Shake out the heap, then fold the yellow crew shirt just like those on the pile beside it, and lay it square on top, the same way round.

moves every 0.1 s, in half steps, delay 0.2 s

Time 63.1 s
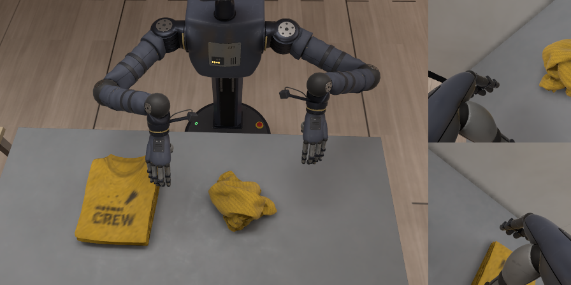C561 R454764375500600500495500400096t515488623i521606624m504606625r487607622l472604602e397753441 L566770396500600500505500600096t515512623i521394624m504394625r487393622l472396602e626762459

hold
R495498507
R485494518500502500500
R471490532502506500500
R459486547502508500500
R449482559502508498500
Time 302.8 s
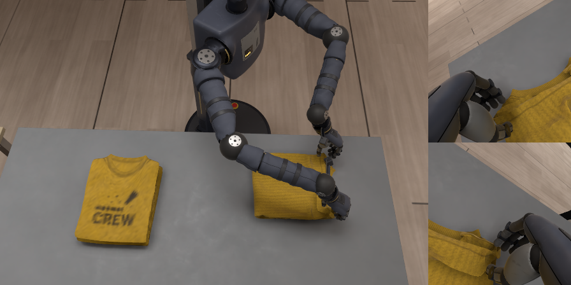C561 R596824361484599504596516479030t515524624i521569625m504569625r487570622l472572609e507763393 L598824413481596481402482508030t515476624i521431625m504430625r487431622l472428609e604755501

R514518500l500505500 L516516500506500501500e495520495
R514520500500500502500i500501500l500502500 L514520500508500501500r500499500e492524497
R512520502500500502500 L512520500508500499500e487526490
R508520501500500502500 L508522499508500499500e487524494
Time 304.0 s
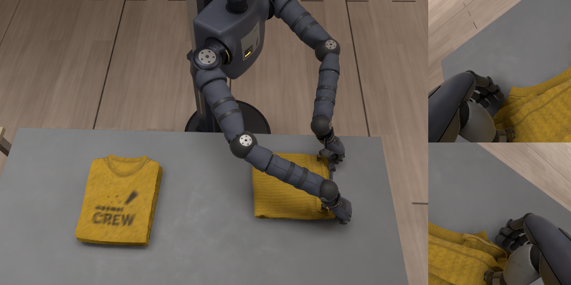C561 R600837361482598504596519479048t515515624i521578625m504578626r487578622l472581609e515769397 L602837413480598491402481506048t515485624i521422625m504421625r487421622l473419609e599769499

hold
Rt499500500 L500504500
hold
Rt500505500i500496500m500495500r500496500l500495500 Lt500495500i500504500m500503501r500504500l500504500
R498504500501500504500i500495500r500495500l500494500 L498504500500500502500t500494500i500505500m500504501r500505500
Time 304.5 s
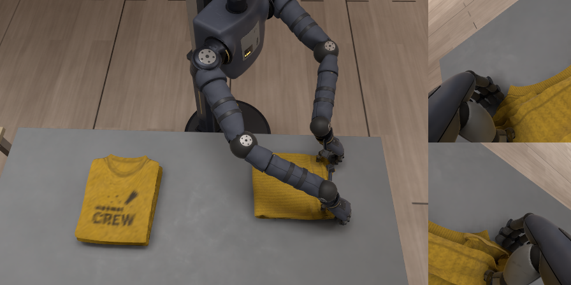C561 R600838361482598504596518479048t515515624i521578625m504578626r487578622l472581609e516770397 L602838413480598490402481506048t515485624i521422625m504422625r487421622l473419609e599771499

R498504500501500506500t500505500m500495500r500495500l500494500 L498504500499500504500r500505500l500505500e501512504
R498504502501500506500t500504500i500495500m500495500r500495500l500494500 L498504500501502506500t500495500i500505500m500505500r500505500l500505500e499518504
R498504502501500506500t500504500i500495500m500495500r500495500l500495500 Lt500496500i500505500m500505500r500505500e499514506
R498504500t500504500m500495500r500494500l500495500 L498504500499500504500t500496500r500506500l500505500
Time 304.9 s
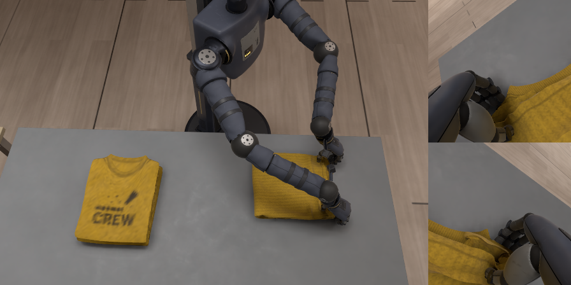C561 R599838361480598504596520479040t515519624i521574625m504573625r487574622l472575609e517770397 L602838413479597490402479506039t515480625i521426625m504426625r487426622l473424609e599772499

R498504500501500504500t500505500i500496500m500494500r500494500l500495500 L498502500499500506500t500495500i500505500m500504500r500506500l500505500
R496504499501500506500t500505500i500496500m500494500r500494500l500495500 L498502500499500506500t500495500i500505500m500504501r500506500
R498504500501500506500t500505500m500494500r500494500l500495500 L500502500501500504500t500494500m500504501r500506500l500505500
R498502500501500506500t500506500i500496501m500494500r500494500l500495500 L500502500501500504500t500494499i500505500m500504500r500506500l500505500
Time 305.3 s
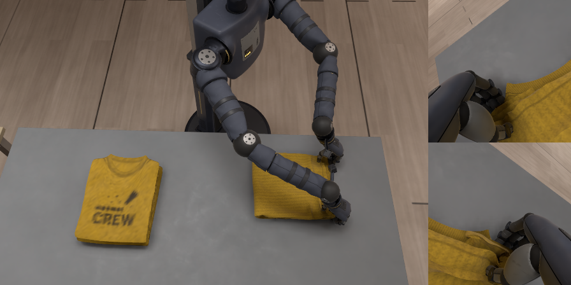C561 R599838361477597506595524479030t515523625i521568625m504566626r487566622l472568609e518770398 L601838413475596491403476507029t515476625i521432625m504432625r487433622l473430609e599774500

R498502500t500506500i500496501m500494500r500494500l500495500 L498502500499500504500t500494499i500505500m500505500r500506500l500505500
R498504500499500504500t500506499i500495500m500494499r500494500l500495500 L498502500499500504500t500494500i500505500m500505500r500506500l500505500
R496504501501498506500t500507499i500493499m500493499r500494500l501495500 L498502500499500504500t500495500i500506500m500505500r500506500l500505500
R496504499501498506500t500507499i500493499m500493499r500494500l501495500 L498502500499502506500t500495500i500506500m500505500r500506500l500505500
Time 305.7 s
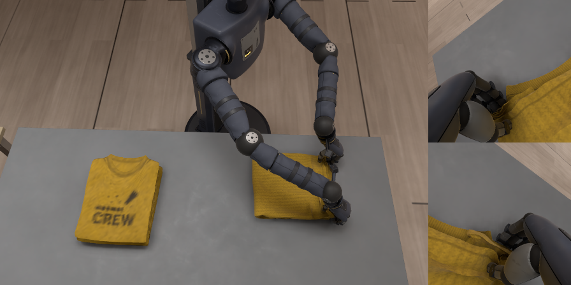C561 R599838361474596506594527479020t515527625i521563626m504560626r487559622l472562609e521770399 L601838414472596491404473507019t515472624i521437626m504438625r487441622l473436609e599774500

R500504500499500504500t500506500r500494500l500495500 L500502500501502506500t500493500i500506500m500505500r500506500l500505500
R498504500499502504500t500506500i500495500m500494500r500494500l500495500 L498504500501500504500i500507500m500505500r500506500l500505500
R496504499501500506500t500501499i500495500m500494499r500494499l500495500 L496504499499500504500t500492499i500508499m500506499r500506500l500505500
Rt500501499i500494500m500493499l500495500 L498504500499500504500t499495499i500509499m500506500l500505500
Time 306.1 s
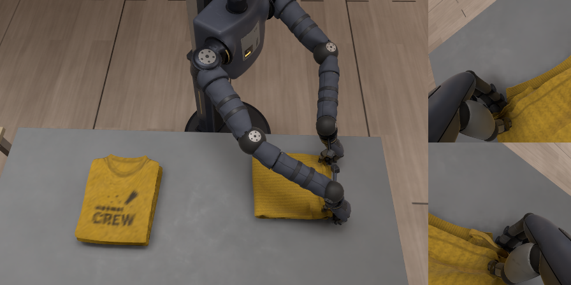C561 R598839361470595506593530479011t515530625i521557625m504555626r487552622l472556609e523770400 L600838414468594491405469507011t516469625i521442626m504443626r487448622l472442609e599775500

R500504500501500504500i500493499m501493499l500495500 L500504500501500504500i499509498m500506500l500505500
R498504500i500493499 L498504500i499504499m500507499l500505500
Rt500506499i500496499m501497499 Lt500488497i499506498m500504498
Rt501518496i499493497m500495497 Lt502475492i499512495m501506496
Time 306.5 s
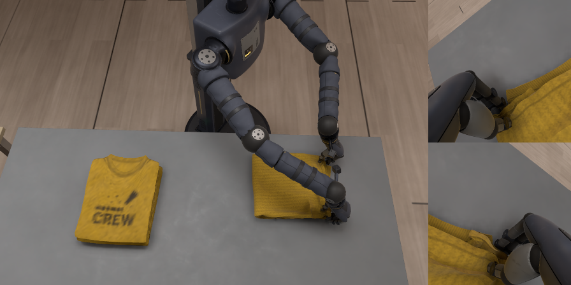C561 R598839361467594507592534480009t515527625i521552626m504550627r487547621l472550609e526769402 L600839413465593491406466507007t515469626i521447626m504447627r487453622l472448609e599775500

Rt503530490i499487494m501492495 Lt503464486i498517493m501508495
Rt504537485i498483492m501489494 Lt504461483i498518492m501510495
Lt504461483
hold
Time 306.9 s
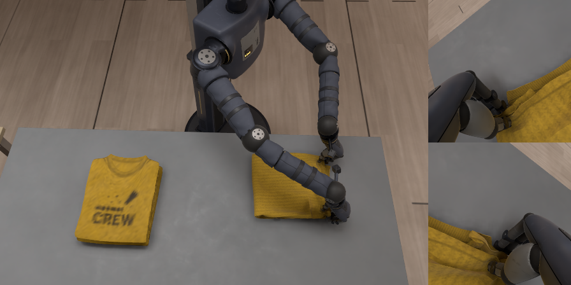C561 R597839361467594507592534480005t515530625i522550625m504550626r487547621l472549609e526769402 L600838414465593491406466507003t515468626i523451625m504449626r487453622l472451609e599775500

Li497518492
Rt504535485m500488493 Li498519491
hold
Ri496483492 Lt504462483
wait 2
R500498498 L500500500500500498500
R498490498499500496500 L500492500501500496500
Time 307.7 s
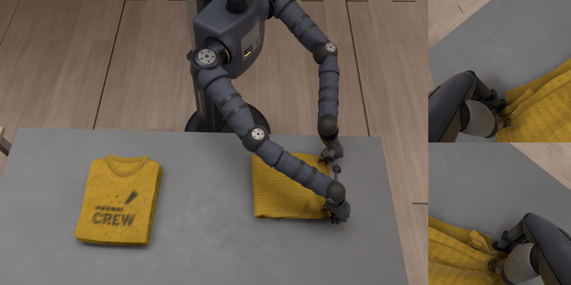C561 R597839361467594507592534480004t515531625i522549625m504550627r487547621l472549609e526769402 L600838413465593491406466507002t515466626i521449626m503449626r487453622l472451609e599775500

R496478497499500492500m501488494 L498480502501500492500m502511494
R494466499497500492500 L494466501499500490500
R492460501497500490500 L492460501499500490500
R492460503497500490500 L492460501499498490500
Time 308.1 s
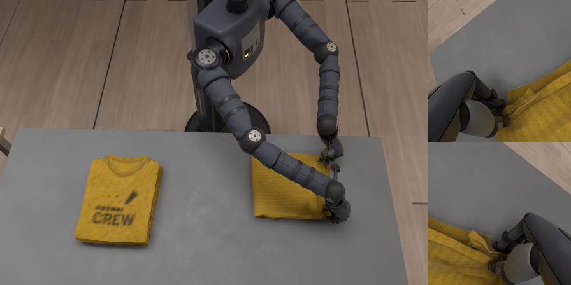C561 R597836361469595507593531480004t515531625i522549625m505550627r487547621l472549609e522768400 L600836414468594492405469507002t515466626i521449626m503449626r487453622l472451609e600774500

R492462501499500492500 L490462501499498490500
R490462501499500492500 L488464500499500492500
R488462500499500492500 L488464500501500492500e499474494
R486464502499500492500 L486462500501498492500
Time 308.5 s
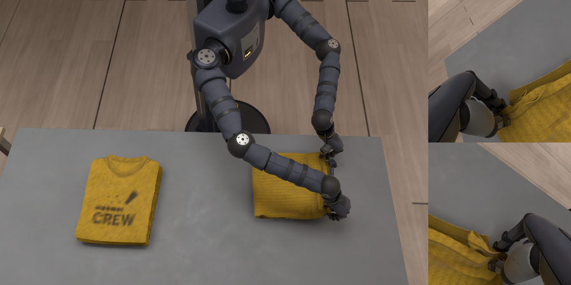C561 R596828361476597505595524479004t515531625i522549625m509550627r487547621l472549609e512765395 L598828414476597491403476506002t515466626i521449626m505448626r487453622l472451609e600770500

R486464502499500492500e461480488 L484462500499500492500
R484464502499500492500 L486466502499500492500
R486470502499500494500 L488472502501500494500
R490478501499500496500 L490480501501500496500
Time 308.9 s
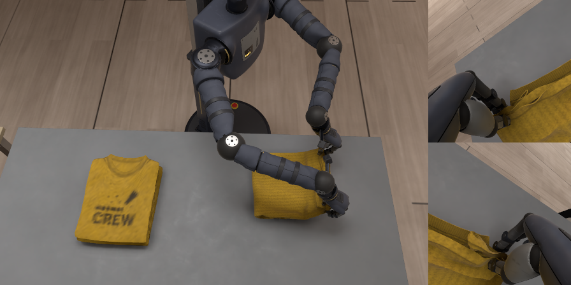C561 R593820361483598504596518479003t515532625i522549625m509551627r487547621l472549609e504761392 L595820414482598490402482506002t515465626i521449626m505448626r487453622l472451609e600765498

R496488499 L494488501
hold
hold
hold
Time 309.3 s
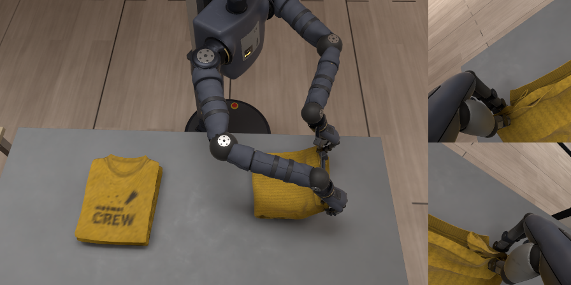C561 R591815361486599503597514478003t516532625i522549625m509551627r487547621l472549609e499759390 L593815414485598490401486506002t515465626i521448626m505448626r487453622l472451609e600762498

L500500500
hold
hold
R500492502 L500492500
R500482502500500498500 L500482502500498498500
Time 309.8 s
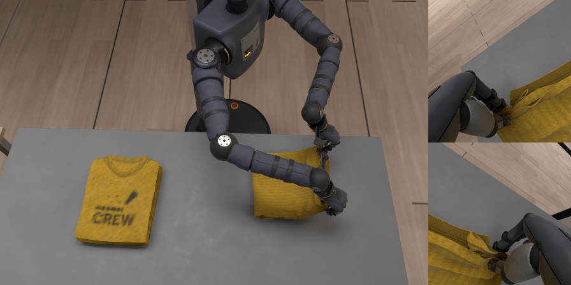C561 R591815361486599503597514478003t516532625i522549625m509551627r487547621l472549609e499759390 L593815414485598491401486506002t515465626i521448626m505448626r487453622l472451609e599762497

R500470500 L500470502499498496500
R498460500499498496500 L498460502
R500452500 L500452502501500496500
R500446500499500496500 L500448502501500496500e499462496
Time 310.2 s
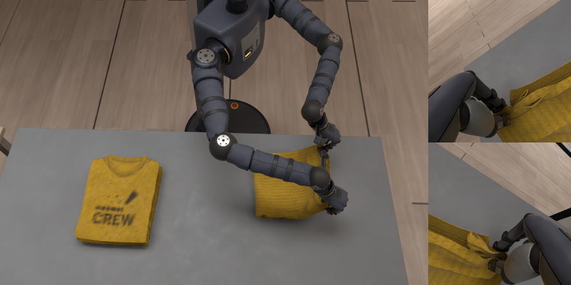C561 R591811361487599503597513478003t516532625i522549625m509551627r487547621l472549609e499758390 L593811414487599490401487505002t515465626i521448626m505448626r487453622l472451609e600760497

R500444502499500496500e494490499 L498446500501500496500e496452497
R498444502499500496500e492478499 L500444500501498496500e493450495
R498446500499500496500e494470499 L500444502501498496500e494454499
R500444500499500496500 L500446502501500496500
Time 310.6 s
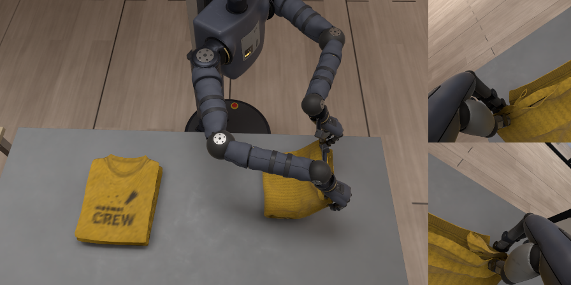C561 R591800361491600501597509479003t516532625i522549625m509551627r487547621l472549609e497755390 L593800414490599490401490505002t515465626i521448626m505448626r487453622l472451609e599752497

R500446502498500498500 L500446500501500496500e492460501
R500446500499502496500 L500444500499500496500e492450503
R500444500 L500444502499502496500e492456501
R500444502501500496500 L500444502501502496500e490466501
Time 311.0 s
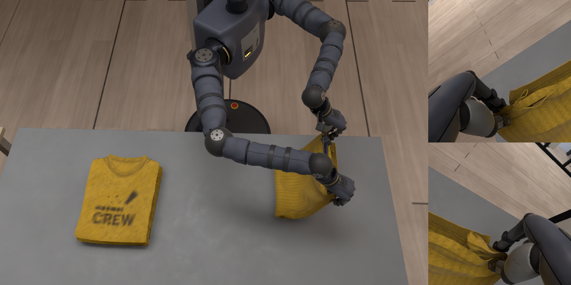C561 R591788361493600500597506479003t516532625i522549625m509551627r487547621l472549609e496750390 L593788414493599490400493504002t515465626i521448626m505448627r487453622l472451609e598743496

R502444502499500496500 L502446500501502496500e488470498
R500446500499502496500 L502446500499502494500e488462502
R500446500501502496500 L502444500e485454504
R500444502501500496500 L504444501501500496500e483458506
